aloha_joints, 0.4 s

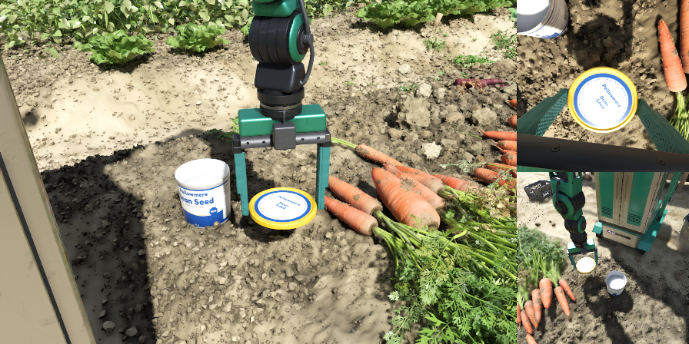R joints -9 94 -5 85 -5 -1 -36, 747 -16 209, 1 0 -100, 71 -71 0, 117. Camera 296 -369 585, 65 59 -48, 65 -76 -4
[-0.152, 1.645, -0.088, 1.491, -0.085, -0.013, -0.627, 0.92]

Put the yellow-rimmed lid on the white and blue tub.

[-0.268, 1.556, -0.010, 1.575, -0.006, 0.000, -0.518, 0.85]
